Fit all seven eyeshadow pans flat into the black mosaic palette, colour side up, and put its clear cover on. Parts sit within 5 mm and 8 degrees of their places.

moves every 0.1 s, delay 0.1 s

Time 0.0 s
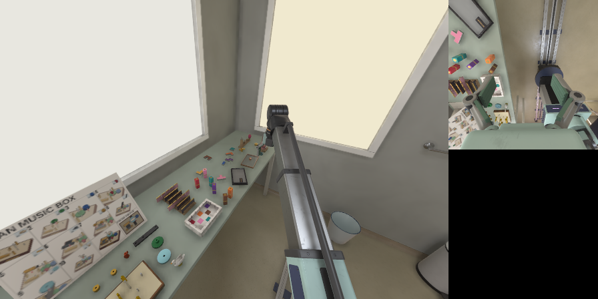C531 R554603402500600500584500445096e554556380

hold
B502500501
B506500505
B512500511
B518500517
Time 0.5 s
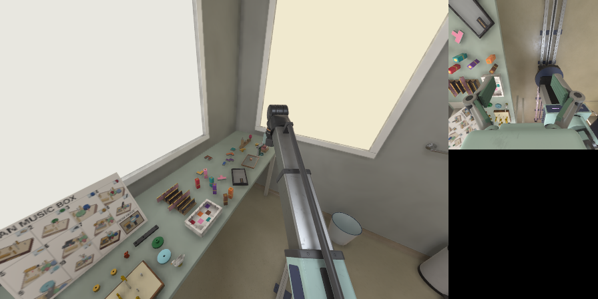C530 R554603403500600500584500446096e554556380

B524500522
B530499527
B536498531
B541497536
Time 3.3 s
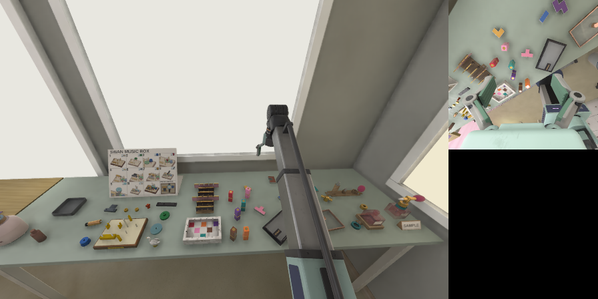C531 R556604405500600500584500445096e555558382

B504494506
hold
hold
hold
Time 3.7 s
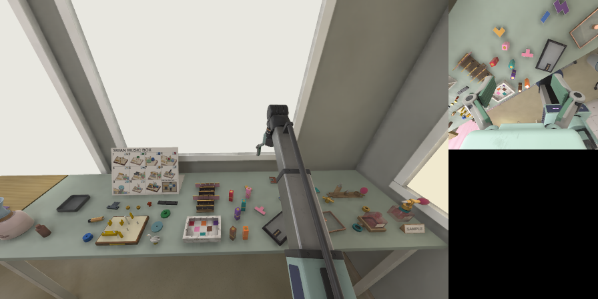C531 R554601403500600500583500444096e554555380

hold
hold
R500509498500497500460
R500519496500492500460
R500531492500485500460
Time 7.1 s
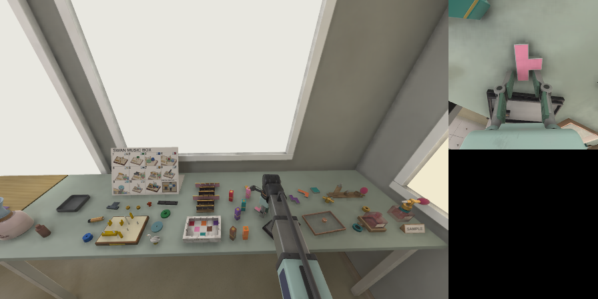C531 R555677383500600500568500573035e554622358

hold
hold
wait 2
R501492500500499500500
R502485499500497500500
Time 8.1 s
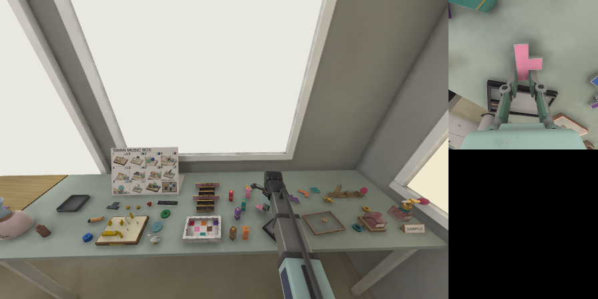C531 R557671382500600500560500580021e555616357

R524492491500464500500
R526495491500462500500
R526498491500461500500
R526501491500461499500
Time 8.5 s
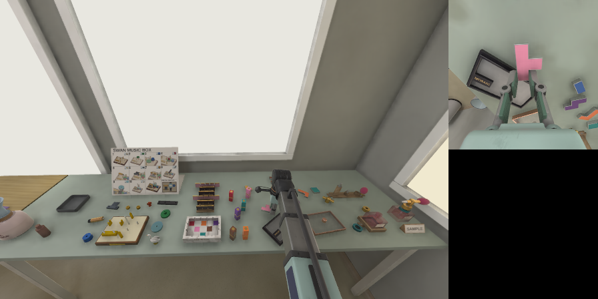C531 R565668379499600500522500598021e563613354

R526503491500461499500
R526505491500461499500
R524506492500464500500
R521507493500469500500
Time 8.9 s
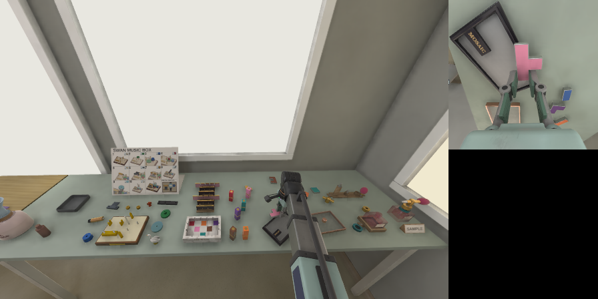C531 R575668376500600500473500596021e570614351

R515507495500477500500
R510506496500485500500
R505504498500492500500
hold
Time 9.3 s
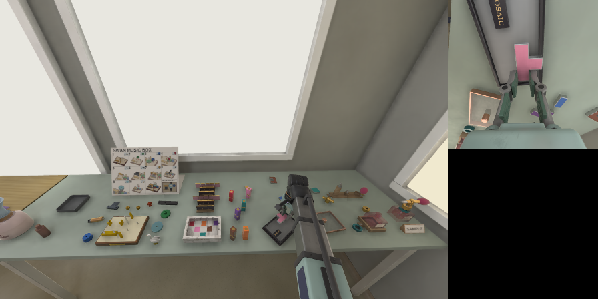C531 R581671373500600500444500583021e576616349

hold
hold
R500502500500499500500
R501503500
R501506500
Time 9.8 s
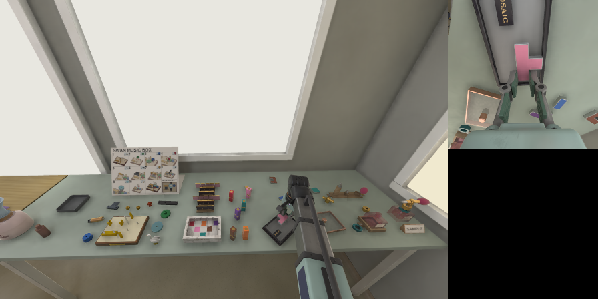C531 R581672373500600500441500581021e576617349

R500507500
R500507500
R499505501
R500504501
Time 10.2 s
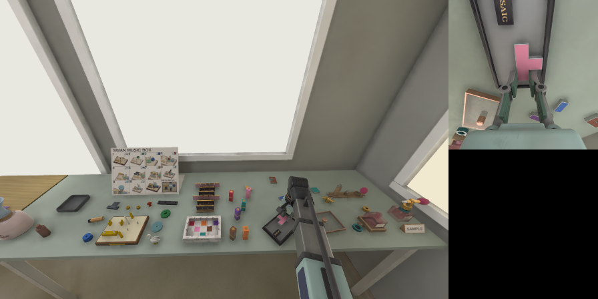C531 R582674373500600500441500580021e576619349

hold
hold
hold
R500500500500500500510
R500500500500500500507
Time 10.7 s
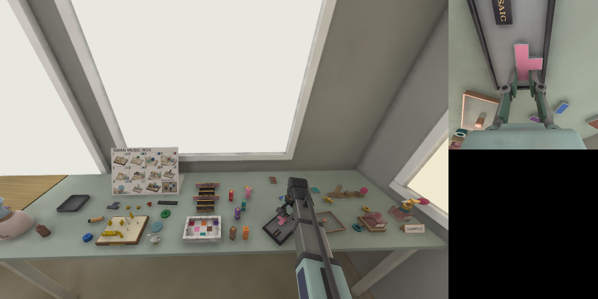C531 R582675374500600500441500580021e576620349

hold
hold
hold
hold
R500496500
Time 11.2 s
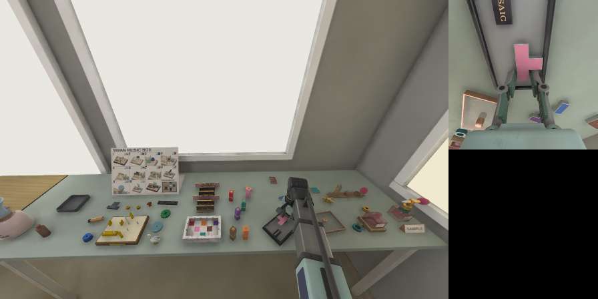C531 R582675374500600500441500580028e576620349

R500491501
R500486504500504500500
R500484510500509500500
R501484520500518500500
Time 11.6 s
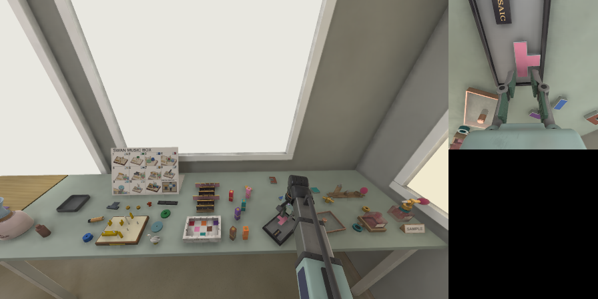C531 R582671374500600500443500582028e576617350

R502485529500527500500
R503488538500535500500
R503490544500540500529
R503493547500543500500
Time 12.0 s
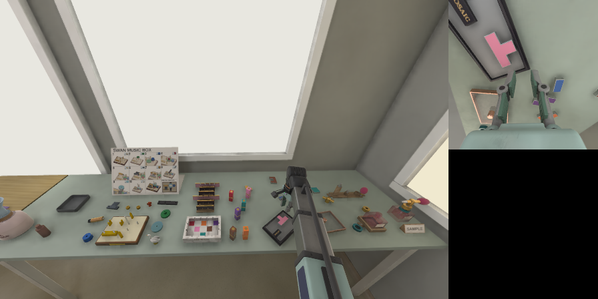C531 R582666385500600500475500597028e577613359

R503495548500545500500
R503497548500545500500
R503499548500545500500
R503501547500545500500
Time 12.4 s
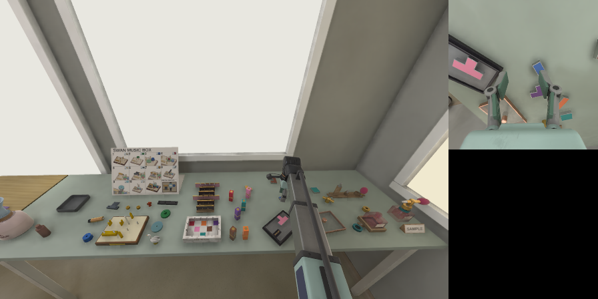C531 R583664403500600500531500595057e578610377

R503503547500545500500
R503504548500544500500
R503505548501544500500
R503506548501544500500
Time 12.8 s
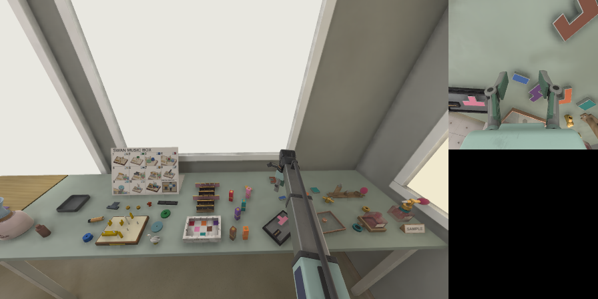C531 R585665421500600499577500564057e580611394

R503507546500544500500
R503507543500541500500
R502507538500536500500
R502507528500527500500
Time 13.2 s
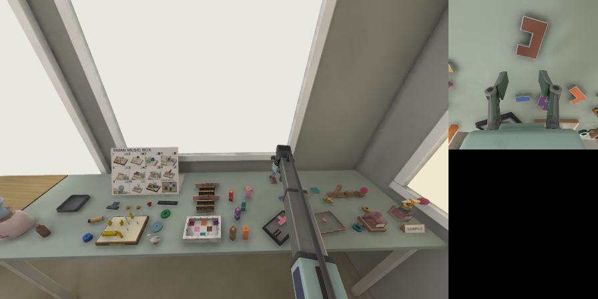C531 R586668437500600500599500515057e581613411

R501506518500518500500
R501504509
R500502503501503500500
hold
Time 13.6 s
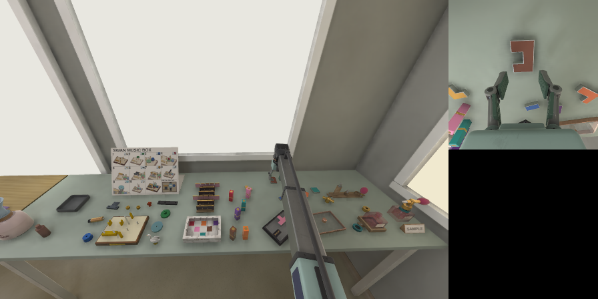C531 R586670444500600499600500494057e582615420

hold
hold
R500504500
R500509500
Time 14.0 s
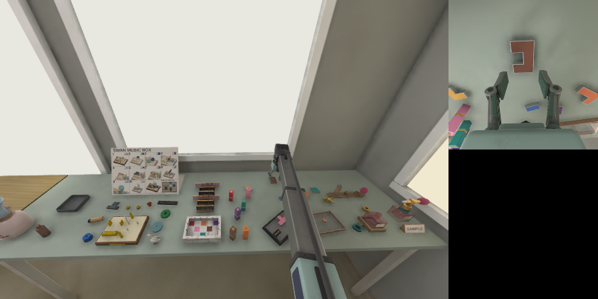C531 R586670444500600500600500494057e582615419

R500513500
R500515500
R500513500
R500509500
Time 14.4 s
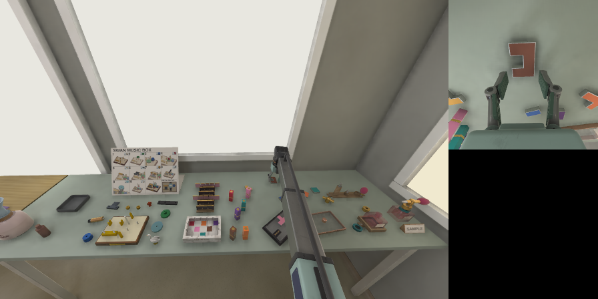C531 R586675444500600500600500494057e582618419

R500505500
hold
hold
R500500500500500500482
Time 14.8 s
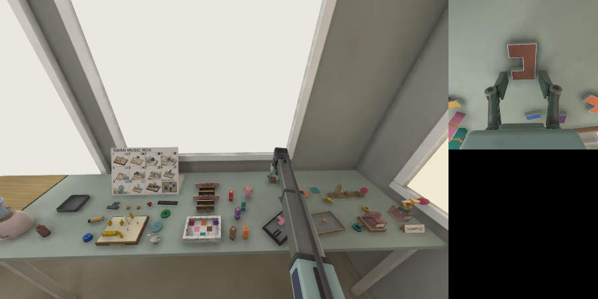C531 R586677444500600500600500494057e582621419

hold
hold
hold
hold
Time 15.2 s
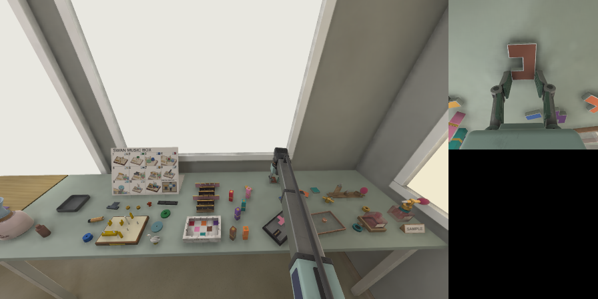C531 R586677444500600500600500494043e582621419

hold
R500500500500500500495
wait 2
R500493499
R500487496500499500500
R500480488500497500500
R500478479500494500500
R501479467500491500500
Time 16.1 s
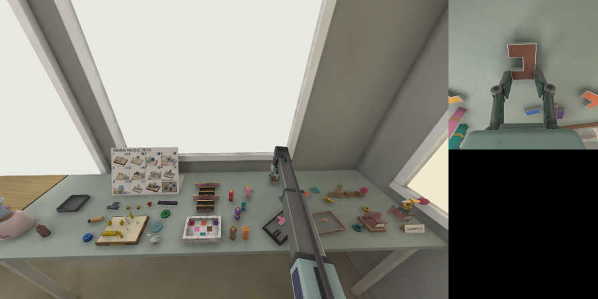C531 R586673442500600500600500495043e582617418

R501483455500488500500
R501488444500485500500
R500491436500483500500
R500496432499481500500
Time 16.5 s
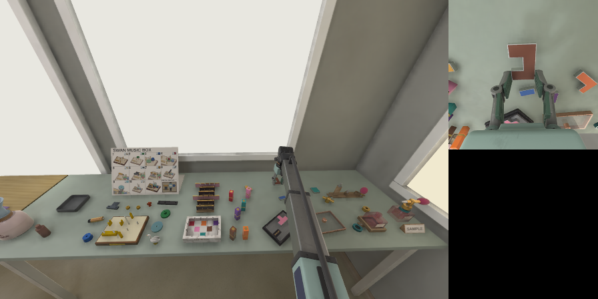C531 R586666427500600501600500509043e582611402

R501499431499481500500
R501502431499481500500
R501504431500481500500
R500505433500482500500
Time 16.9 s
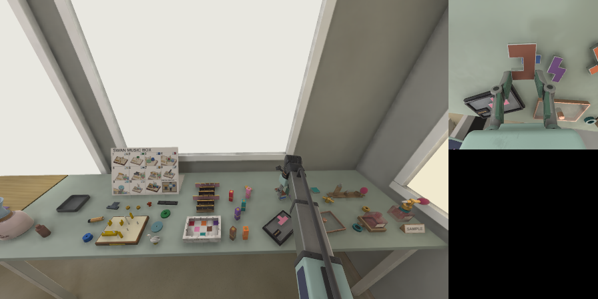C531 R587665402500600500594500533043e581611378

R500506437500483500500
R501507446499485500500
R501508456499488500500
R501507469500491500500
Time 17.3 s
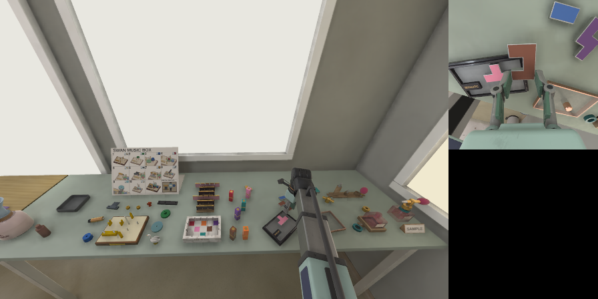C531 R587667379500600500585500553043e581613354

R500506480500494500500
R500504490
hold
hold
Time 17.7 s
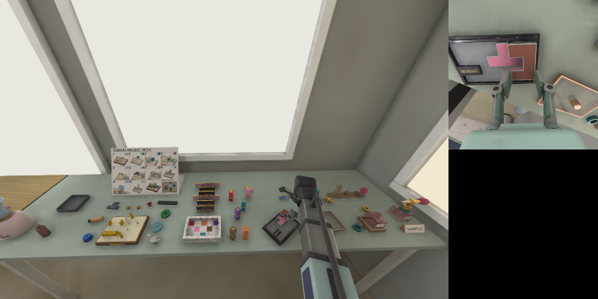C531 R587670370500600500580500560043e581615346

hold
R500501500
R500501499
R500502499
R500503499
R500505500
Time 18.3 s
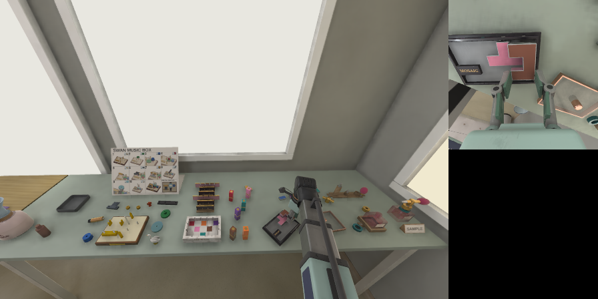C531 R587670369500600500580500560043e581616345

R500506500
R500507500
R500507500
R500506500
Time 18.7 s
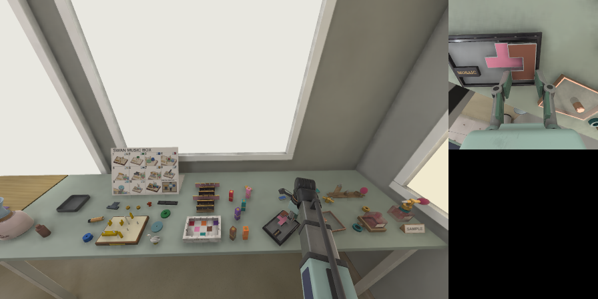C531 R587672369500600500580500560043e581618345

hold
hold
hold
R500501500500500500510
R500501500500500500507
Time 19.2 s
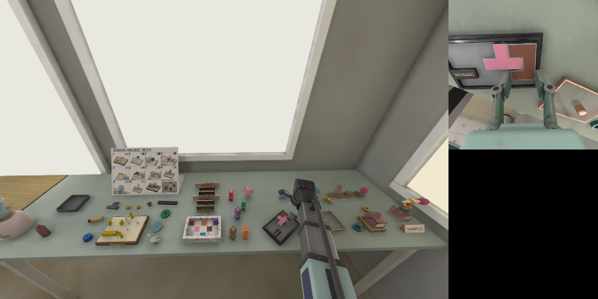C531 R587674369500600500580500560043e581619345

hold
hold
hold
hold
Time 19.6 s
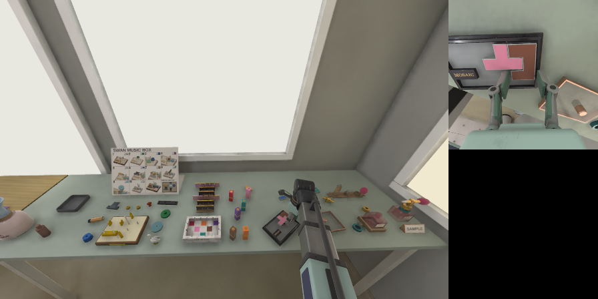C531 R587674369500600500580500560050e581619345

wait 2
R500494501500501500500
R502489503500502500500
R506485508500506500500
R511486515500510500500
R518488524500516500500
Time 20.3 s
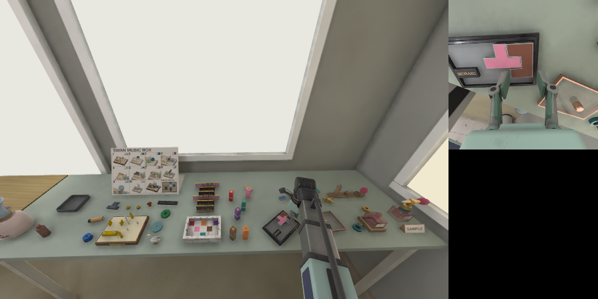C531 R588671370500600500582500558050e581616346

R525491532500521500529
R531493540500526500500
R535496545500530500500
R537498548500532499500
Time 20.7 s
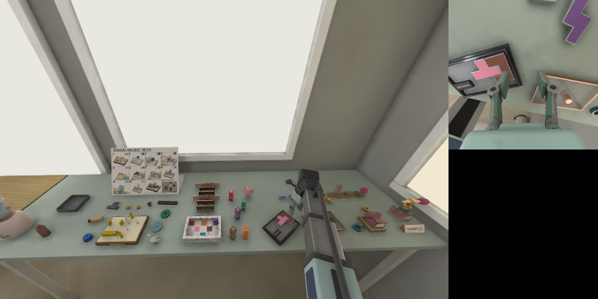C531 R596667381500600500593500536054e589613357

R538500549500533499500
R537502550500533500500
R538504549500533500500
R537505548500532500500
